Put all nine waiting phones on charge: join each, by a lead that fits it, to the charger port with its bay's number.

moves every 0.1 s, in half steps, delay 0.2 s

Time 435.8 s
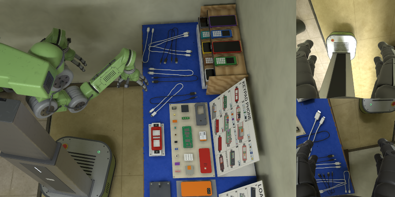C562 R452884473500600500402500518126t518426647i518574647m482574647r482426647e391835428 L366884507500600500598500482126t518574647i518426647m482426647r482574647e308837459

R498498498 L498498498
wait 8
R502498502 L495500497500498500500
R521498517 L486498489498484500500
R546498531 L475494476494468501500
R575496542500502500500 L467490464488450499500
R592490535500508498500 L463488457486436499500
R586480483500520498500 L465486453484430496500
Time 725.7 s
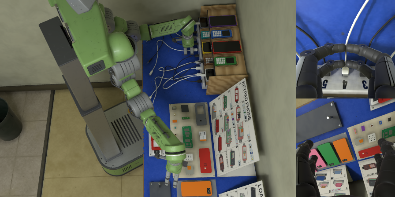C562 R503879358500600500529500596126t518426647i518574647m482574647r482426647e466840421 L531924552507600500498500600000t518507631i518493631m482492631r482508631e450858540

L502496500499500504500t500496497i500507496
L506494501501500506500t500495497i500508496m500507496r500493496
L510492502501500504500i500509495m500508496r500492496
L514494501500500502500t500494496m500509495r500491495
L518492502i500510494
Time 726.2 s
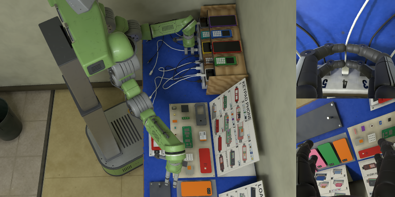C562 R503879358500600500529500596126t518426647i518574647m482574647r482426647e466840421 L531924552504600500498500600000t518507631i518493631m482492630r482508630e453856540

L520492502t500493495i500511493m500510494r500490494
Lt500492495i500512493m500511493r500489493
Li500512492m500512493r500488493
L510494502t500491494i500513491m500513492r500487492
Li500514491
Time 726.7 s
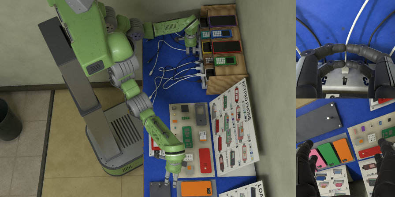C562 R503879358500600500529500596126t518426647i518574647m482574647r482426647e466840421 L533923552503600500498500600000t518507631i518494631m482492630r482508630e456854540

L508494502t500490493i500515490m500514491r500486491
L502496502m500515491r500485491
L493500503m500515490r500485490
L493500503t500494495i500510493m500510493r500490493
Lt500502498i500499497m500500497r500500497
Lt500508500i500492500m500493500r500507500
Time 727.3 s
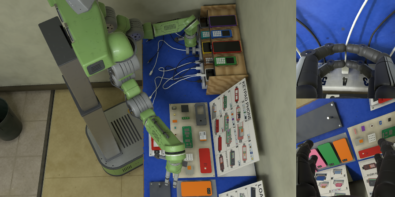C562 R503879358500600500529500596126t518426647i518574647m482574647r482426647e466840421 L533924552504600500498500600000t518507631i518494631m482493631r482508630e455855540

Lt500508501i500490501m500492501r500508501
Lt500506501m500492502
Lm500496501
Li500499500m500499500r500501500
L496496499
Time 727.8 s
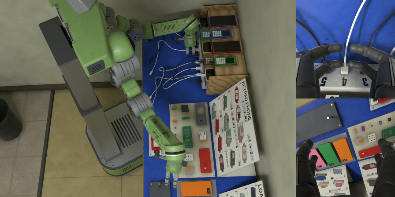C562 R503879358500600500529500596126t518426647i518574647m482574647r482426647e466840421 L533924553504600500498500600015t518516631i518485631m482485631r482515631e454855540

L492486500
L487470501t500502500i500498500m500498500r500502500
L489450502t500504500i500496500m500496500r500504500
L494432501r500504500
L498410502
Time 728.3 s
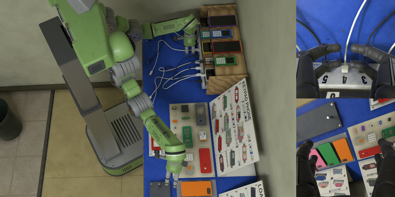C562 R503879358500600500529500596126t518426647i518574647m482574647r482426647e466840421 L531919553504600500498500600018t518517631i518483631m482483631r482517631e452856540

L498392502
L495384505500508502500
L485396513500520502500
L467442529500544502500
L451494544501566504500
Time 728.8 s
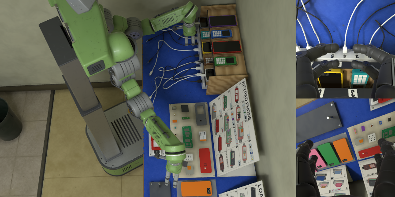C562 R503879358500600500529500596126t518426647i518574647m482574647r482426647e466840421 L530893553505600500503500600024t518520631i518480631m482480631r482520631e454849541

L445522551501576504500
L447530552500578502500
L448534550500578502500
L450532548502578500500
L451532546502578500500
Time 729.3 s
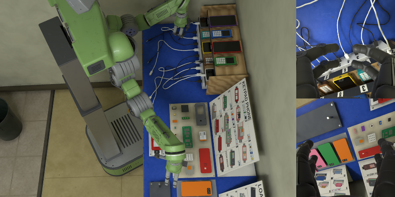C562 R503879358500600500529500596126t518426647i518574647m482574647r482426647e466840421 L518893565503600498561500579024t518520631i518480631m482480631r482520631e444851545

L451532544502578500500
L453532543502578500500
L453534543502578500500
L454534541502578500500
L452532538502578498500
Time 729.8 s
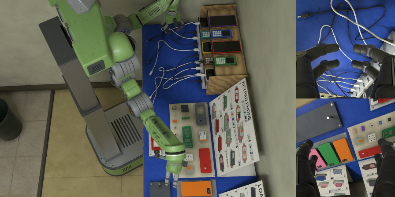C562 R503879358500600500529500596126t518426647i518574647m482574647r482426647e466840421 L505902577501600498599500517024t518520631i518480631m482480631r482520631e435853547

L453532536502578498500
L453534535502578500500
L454542533502578500500
L455552529502574498500
L462560522502556498500
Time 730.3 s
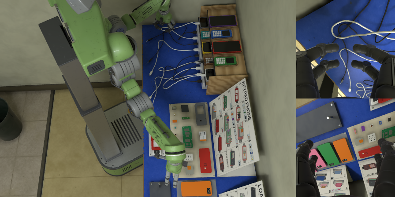C562 R503879358500600500529500596126t518426647i518574647m482574647r482426647e466840421 L493912588500600499584500446024t518520631i518480631m482480631r482520631e428854547

L474560515500536498500
L488536506500516500500
hold
hold
L498500500500500498500
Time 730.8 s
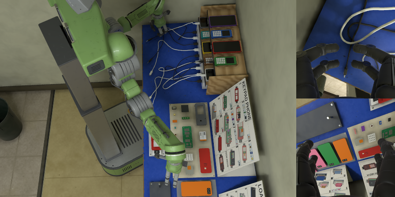C562 R503879358500600500529500596126t518426647i518574647m482574647r482426647e466840421 L486925592500600499559500419024t518520631i518480631m482480631r482520631e425857546

hold
hold
L484502490500504500500t500496500i500503500m500503500r500497500
L472508479500508500500t500497499i500503499m500503499r500498499
L465512472500510500500t500495498i500506497m500506497r500494497
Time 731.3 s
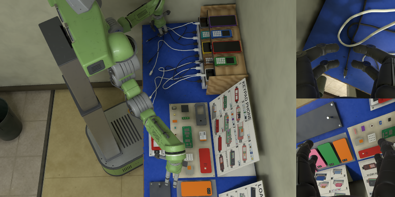C562 R503879358500600500529500596126t518426647i518574647m482574647r482426647e466840421 L486925592500600500558500419024t518520631i518480631m482480631r482520631e423858545

L465512472500510500500t500501500i500501500m500501500r500499500
L470516477500508500500t500499500i500503499m500503499r500497499
L479518485500506500500t500500501i500499501m500499501r500500501
L487520493t500499499i500503499m500503499r500498499
L493520496t500500501i500499501m500499501r500501501
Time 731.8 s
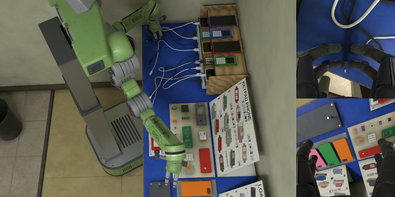C562 R503879358500600500529500596126t518426647i518574647m482574647r482426647e466840421 L478929585500600500551500414015t518516630i518485630m482485629r482515629e416859539

L496512499
hold
Lt500496501i500504501m500504501r500496501
hold
Lt500496501r500496501
